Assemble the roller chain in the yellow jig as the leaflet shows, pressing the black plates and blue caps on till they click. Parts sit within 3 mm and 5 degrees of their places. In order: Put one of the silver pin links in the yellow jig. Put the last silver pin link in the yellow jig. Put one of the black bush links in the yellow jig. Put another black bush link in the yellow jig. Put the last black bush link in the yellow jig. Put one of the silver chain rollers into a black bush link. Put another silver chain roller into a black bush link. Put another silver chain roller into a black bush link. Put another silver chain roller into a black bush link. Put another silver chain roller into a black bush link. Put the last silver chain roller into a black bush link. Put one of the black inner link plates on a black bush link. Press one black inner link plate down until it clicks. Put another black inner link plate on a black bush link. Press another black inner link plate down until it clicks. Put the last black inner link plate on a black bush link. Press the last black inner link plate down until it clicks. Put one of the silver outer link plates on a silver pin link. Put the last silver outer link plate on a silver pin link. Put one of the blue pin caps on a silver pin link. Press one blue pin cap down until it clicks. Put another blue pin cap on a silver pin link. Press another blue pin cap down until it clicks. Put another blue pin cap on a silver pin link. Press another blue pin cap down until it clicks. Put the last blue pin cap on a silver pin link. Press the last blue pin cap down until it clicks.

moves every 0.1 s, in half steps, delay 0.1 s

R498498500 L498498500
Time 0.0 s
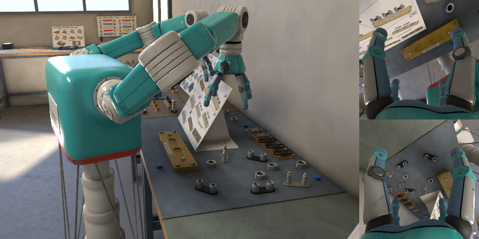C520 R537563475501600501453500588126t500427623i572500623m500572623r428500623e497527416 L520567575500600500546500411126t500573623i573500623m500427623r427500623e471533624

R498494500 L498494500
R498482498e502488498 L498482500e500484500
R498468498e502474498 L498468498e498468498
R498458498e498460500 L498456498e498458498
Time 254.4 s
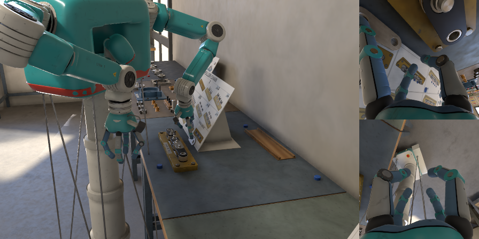C520 R465596456500600500400500505045t500471623i529500623m500529623r471500623e427512403 L509632602500592538406514468012t500513623i593500612m500487623r404500608e539533626

L501514498
L504508499
L506504502
L506504502
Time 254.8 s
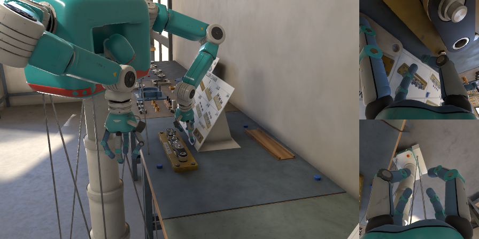C520 R465596456500600500400500505045t500471623i529500623m500529623r471500623e427512403 L509636602500592538406513468012t500513623i593500612m500487623r404500608e539536624

Li505500496
Li505500495
Li505500495
Li505500496
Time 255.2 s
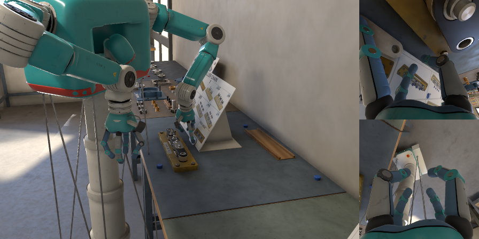C520 R465596456500600500400500505045t500471623i529500623m500529623r471500623e427512403 L510636602500592538406513468012t500513623i595500610m500487623r404500608e539536624

L499498502
L499498504i502500498
L500496506
L502498507i499500501
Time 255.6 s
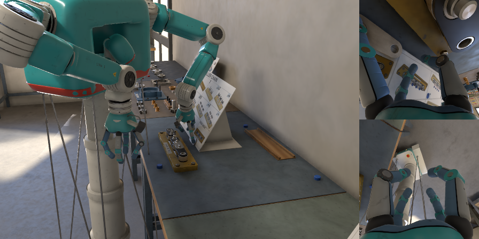C520 R465596456500600500400500505045t500471623i529500623m500529623r471500623e427512403 L510636603500592538406514468012t500513623i597500607m500487623r404500608e539536625

L505500504
L504500499
L503498492i498500502
L501498490
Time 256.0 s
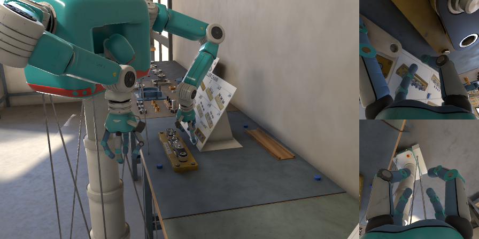C520 R465596456500600500400500505045t500471623i529500623m500529623r471500623e427512403 L511636603500592538406514468012t500513623i597500608m500487623r404500608e539535625

L502498488i499500501
L502498484i500500499
L503498480i500500499
L504498478i501500499
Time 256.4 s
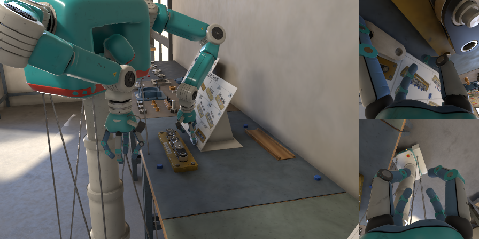C520 R465596456500600500400500505045t500471623i529500623m500529623r471500623e427512403 L512636600500592538406513468012t500513623i595500609m500487623r404500608e539536623

L504498476
L504498478i500500501
L503498480i500500501
L502498488
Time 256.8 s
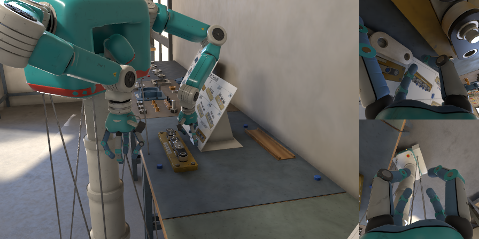C520 R465596456500600500400500505045t500471623i529500623m500529623r471500623e427512403 L513636595500592538406513468012t500513623i597500608m500487623r404500608e540537619

hold
hold
hold
L491494520
L481490540
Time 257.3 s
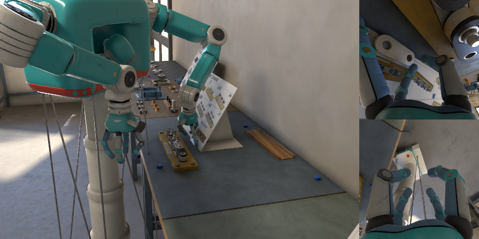C520 R465596456500600500400500505045t500471623i529500623m500529623r471500623e427512403 L513636594500592538406514468012t500513623i596500608m500487623r404500608e540537618

L477492553501498498500
L476494561499496496500
L476496568501494492500
L474498572501494492500
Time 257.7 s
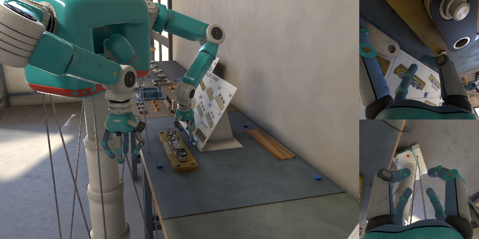C520 R465596456500600500400500505045t500471623i529500623m500529623r471500623e427512403 L509635604501592538407515467012t500513623i596500608m500487623r404500608e538536626

L474498572503494492500
L478498567503494492500
L491502548502496494500
L505506527
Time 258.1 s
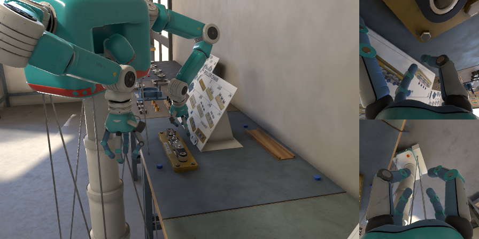C520 R465596456500600500400500505045t500471623i529500623m500529623r471500623e427512403 L504635619505592540410521463012t500513623i596500608m500487623r404500608e534535637

L511506510
L510504501
L506502494
L504500489
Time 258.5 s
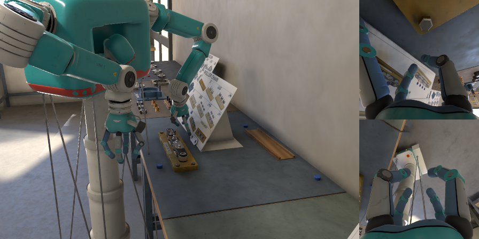C520 R465596456500600500400500505045t500471623i529500623m500529623r471500623e427512403 L505637623506591540410522462012t500513623i596500608m500487623r404500608e533534639

L503498486
L503496484
L504498482
L505498480
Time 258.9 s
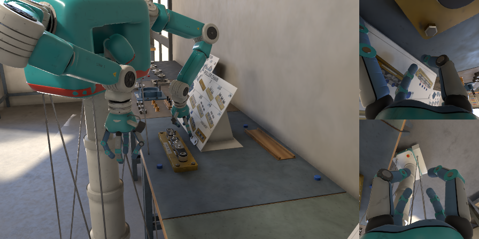C520 R465596456500600500400500505045t500471623i529500623m500529623r471500623e427512403 L506637620506591540410522462012t500513623i596500609m500487623r404500608e534535637

L503498480
L504498478
L504498478e509502480
L503498480e509502482
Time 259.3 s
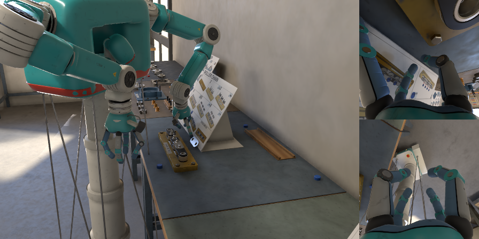C520 R465596456500600500400500505045t500471623i529500623m500529623r471500623e427512403 L507637615506591540410522462012t500513623i596500609m500487623r404500608e535536634

L502498488e504502489
hold
hold
hold
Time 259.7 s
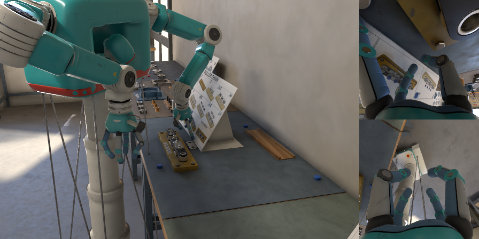C520 R465596456500600500400500505045t500471623i529500623m500529623r471500623e427512403 L508637613506591540410522462012t500513623i596500609m500487623r404500608e536536631

L498486495
L496476486499500504500
L502476471499504510500
L507484458498508516500
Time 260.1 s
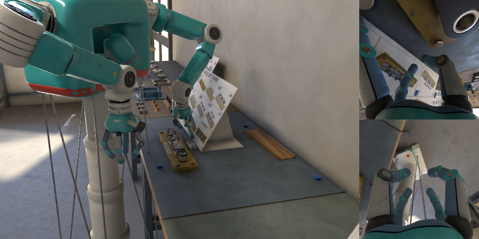C520 R465596456500600500400500505045t500471623i529500623m500529623r471500623e427512403 L508635611505592540410521462012t500513623i596500609m500487623r404500608e537535631

L509490450501510520500
L510492448501510522500
L509490450501510522500
L508492460500510517500
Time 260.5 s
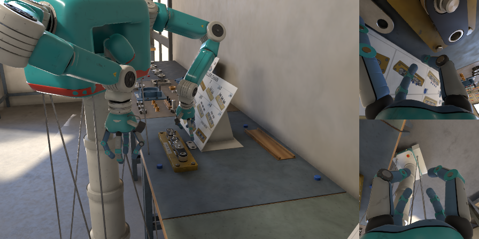C520 R465596456500600500400500505045t500471623i529500623m500529623r471500623e427512403 L510632601494592540405508468012t500513623i596500609m500487623r404500608e540533624

L504494476
hold
L497498501
hold
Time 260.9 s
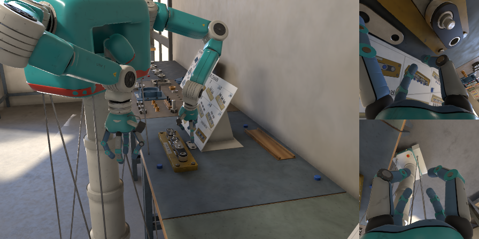C520 R465596456500600500400500505045t500471623i529500623m500529623r471500623e427512403 L511631595489591540404500473012t500513623i596500609m500487623r404500608e542532619

L497498501501500503500
hold
L499504502500498500500
L502514505500496500500
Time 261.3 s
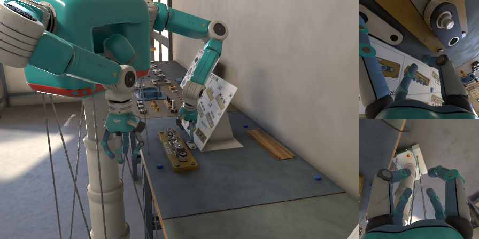C520 R465596456500600500400500505045t500471623i529500623m500529623r471500623e427512403 L511631595488591541404499473012t500513623i596500609m500487623r404500608e542532619

L502518505500496500500
L501516503500496500500
L500514500
L498512499
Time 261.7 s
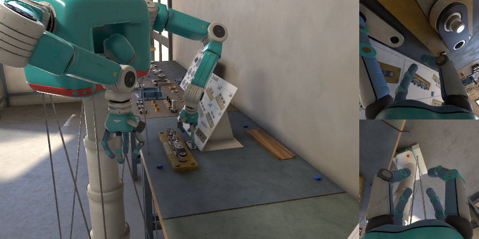C520 R465596456500600500400500505045t500471623i529500623m500529623r471500623e427512403 L511635596487591540405499470012t500513623i596500609m500487623r404500608e541535619

L497508501
L499502502
hold
hold
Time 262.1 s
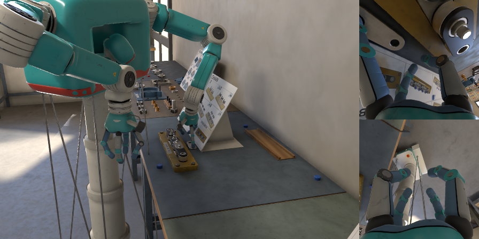C520 R465596456500600500400500505045t500471623i529500623m500529623r471500623e427512403 L511637596487591540405499470012t500513623i598500607m500487623r404500608e540536619

L501498498i498500502
L500498494
L502498488i497500503
L502500482
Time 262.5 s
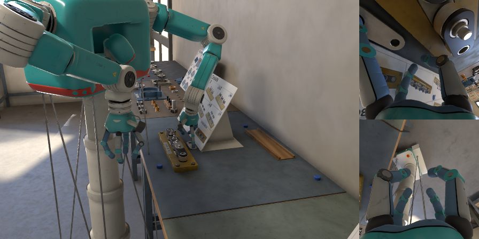C520 R465596456500600500400500505045t500471623i529500623m500529623r471500623e427512403 L511637595487591540405499470012t500513623i597500607m500487623r404500608e541536619

L504500476i498500502
L503500473i499500500
L504500472
L504500470i499500501
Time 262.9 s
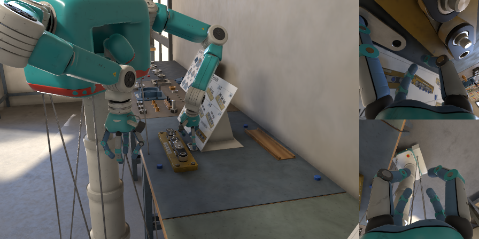C520 R465596456500600500400500505045t500471623i529500623m500529623r471500623e427512403 L512637590487591539405499470012t500513623i596500609m500487623r404500608e541537615

L505500468
L506500466i501500499
L508500465i502500498
L508500465504498501500i502500498
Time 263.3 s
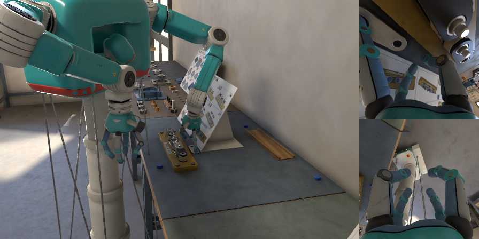C520 R465596456500600500400500505045t500471623i529500623m500529623r471500623e427512403 L513637583487591539405499470012t500513623i595500609m500487623r404500608e541538610

L506500464504494501500i501500498
L506500464503490499500
L506500464503488499500i501500498
L506500464502484501500
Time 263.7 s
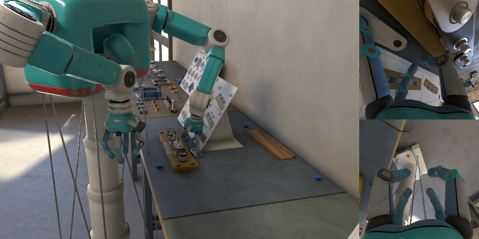C520 R465596456500600500400500505045t500471623i529500623m500529623r471500623e427512403 L515637575485591539406500466012t500513623i595500610m500487623r404500608e541539605

L508500465504482501500i501500498
L510500467504482501500i502500498
L511500470502484501500i502500497
L509502474502484501500i502500497
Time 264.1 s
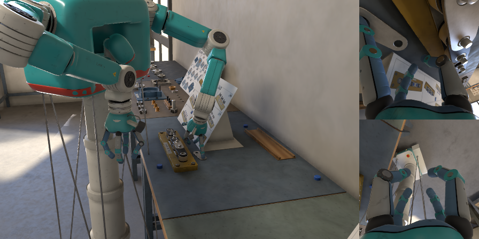C520 R465596456500600500400500505045t500471623i529500623m500529623r471500623e427512403 L517637568481591537411500455012t500513623i594500610m500487623r404500608e541541601

L509502474502484501500i502500496
L511500474504484501500i503500496
L511500474504484501500i503500495
L511500476502486501500i504500494
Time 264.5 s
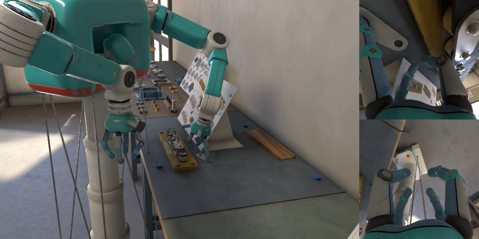C520 R465596456500600500400500505045t500471623i529500623m500529623r471500623e427512403 L520637562477591534417500445012t500513623i594500610m500487623r404500608e540542598

L505500487502492501500i505500494
L501500496i505500493
Li506500492
Li506500492
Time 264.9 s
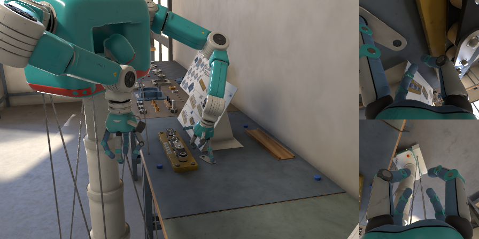C520 R465596456500600500400500505045t500471623i529500623m500529623r471500623e427512403 L521637558475591533421500439012t500513623i596500608m500487623r404500608e540543596

Li505500492
Li505500493
Li504500495
Li500500499
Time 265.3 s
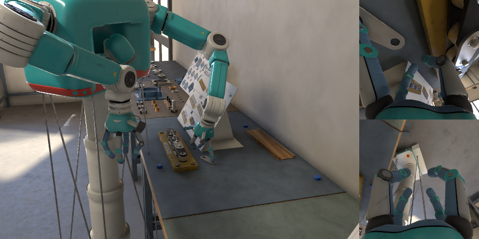C520 R465596456500600500400500505045t500471623i529500623m500529623r471500623e427512403 L521637558474591534421500439012t500513623i600500605m500487623r404500608e540543596

Li499500502
L498488499
L498476499t500502500i499500501m500498500
L507476492493498495500t500510500i498500502m500490500
L517484481481498487500t500514500m500486500e511476510
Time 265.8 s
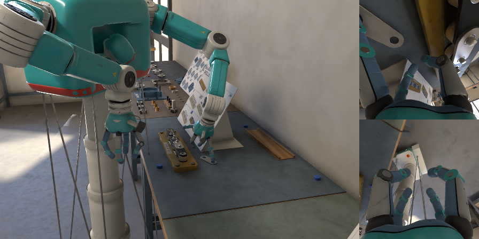C520 R465596456500600500400500505045t500471623i529500623m500529623r471500623e427512403 L521635558474591534420500439013t500513623i598500607m500487623r404500608e541542596

L527494467471500479500e510478514
L534500457463500472500t500506500
L532500458464500475500
L525500466471500479500
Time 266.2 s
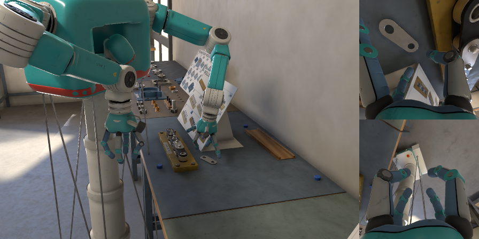C520 R465596456500600500400500505045t500471623i529500623m500529623r471500623e427512403 L527634551488598515421500439038t500526623i597500608m500475623r404500608e542537600

L514500478481500487500
hold
hold
hold
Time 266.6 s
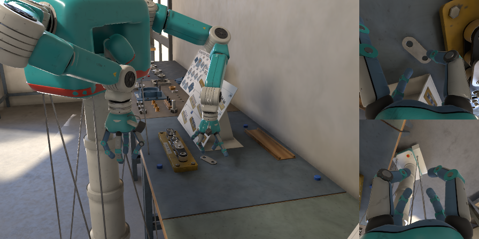C520 R465596456500600500400500505045t500471623i529500623m500529623r471500623e427512403 L531634545499600500421499439040t500527623i597500608m500473623r404500608e542537602

Lt500504501m500496501
L499498502t500517504m500484504
Lt500532503m500468503
Lt500538499m500460499
Lt500528497m500467496
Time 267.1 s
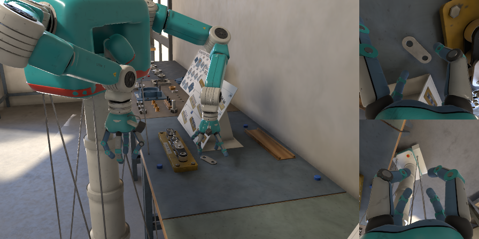C520 R465596456500600500400500505045t500471623i529500623m500529623r471500623e427512403 L532634545499600500421499439081t500548627i597500608m500454627r404500608e542537602

Lt500518496
hold
Lm500497499
hold
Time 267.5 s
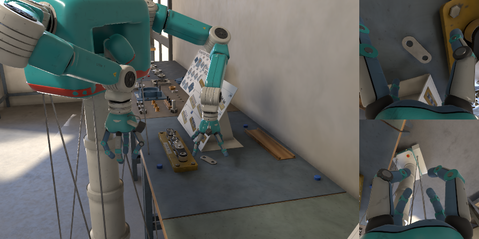C520 R465596456500600500400500505045t500471623i529500623m500529623r471500623e427512403 L532634545499600500421499439126t500572623i597500608m500428623r404500608e542537602

Lt500492500m500507500
L500500500t500487500m500512500
L500502500t500488500m500512500
L497502501501500498500t500491500m500511500
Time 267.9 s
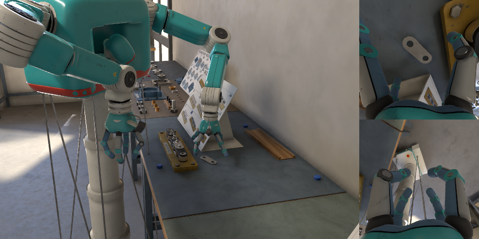C520 R465596456500600500400500505045t500471623i529500623m500529623r471500623e427512403 L532635545499600500421499439114t500563624i597500608m500436624r404500608e542538602

L497502501t500494500m500511500
L498502499t500495500m500511500
L500502500t500495500m500511500
L500502500498502499500t500494500m500511499
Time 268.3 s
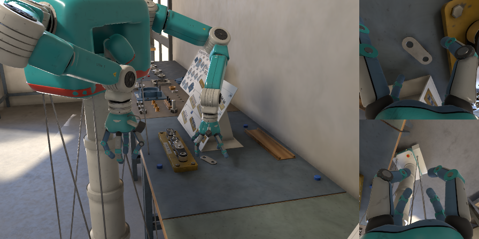C520 R465596456500600500400500505045t500471623i529500623m500529623r471500623e427512403 L532636545499600501421500439093t500555624i597500608m500449623r404500608e542538602

L498502499t500493500m500512496
L498502499t500492499m500512492
L500502500t500492500m500513489
L500502500t500492497m500510491
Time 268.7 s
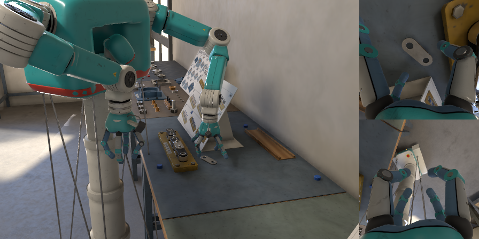C520 R465596456500600500400500505045t500471623i529500623m500529623r471500623e427512403 L532637545500600500420500440070t500547623i597500608m500463618r404500608e542539602

Lt500492495m500504495
L498502499t500490491m500503498
Lt500488490
L500502500t500491496i499500501m500506498r501500501
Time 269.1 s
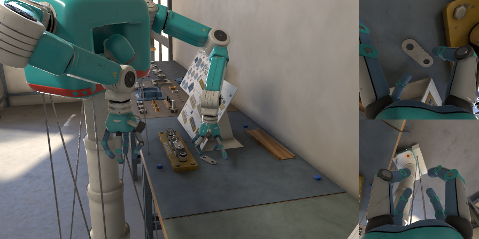C520 R465596456500600500400500505045t500471623i529500623m500529623r471500623e427512403 L532638545500600500420500440052t500535617i597500608m500470611r404500608e542540601

L500502500500502500500t500503503i499500500m500501500r499500500
L498502499t500502501
L499502502t500499497
L499502502501500498500i502500498m500501500
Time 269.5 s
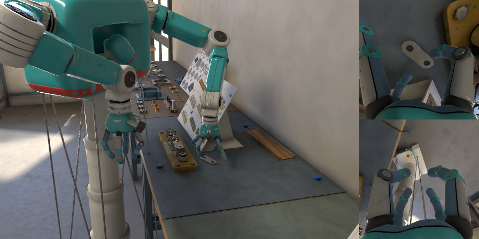C520 R465596456500600500400500505045t500471623i529500623m500529623r471500623e427512403 L532639545499600500420500440047t500533616i594500611m500472611r404500608e541540601

L500502500t500494497i502500499m500509496r501500501
L500502500t500499499i504500497m500500499r499500499
L498502499t500500499m500497500
L498502499m500495502
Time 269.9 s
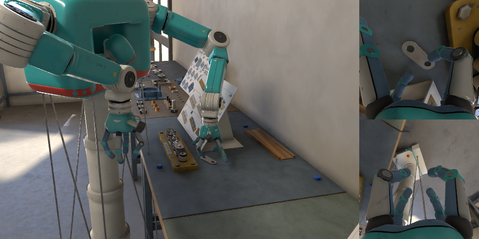C520 R465596456500600500400500505045t500471623i529500623m500529623r471500623e427512403 L532640545500600501420501440039t500528612i595500610m500476609r405500610e541541600

hold
hold
L497508501498502499500
L497516501
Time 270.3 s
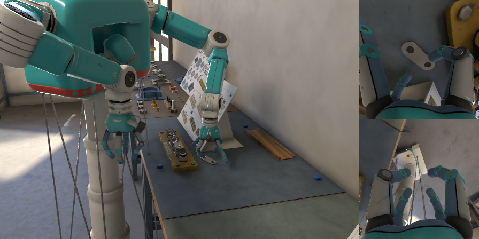C520 R465596456500600500400500505045t500471623i529500623m500529623r471500623e427512403 L532640545500600500420500440044t500529611i595500610m500472611r405500610e541541600

L498518499500502500500
L500516500
L499516502
L497514501
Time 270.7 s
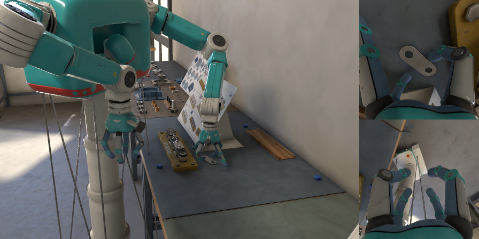C520 R465596456500600500400500505045t500471623i529500623m500529623r471500623e427512403 L532645545500600500419500441044t500529611i595500610m500472611r405500610e540544599

hold
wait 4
L500496500
hold
hold
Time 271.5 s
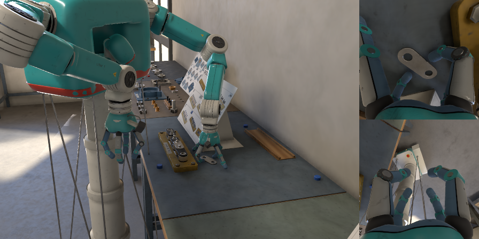C520 R465596456500600500400500505045t500471623i529500623m500529623r471500623e427512403 L532646544500600500419500441044t500529611i595500610m500472611r405500610e539545599

hold
hold
L499500502
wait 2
L498500499
hold
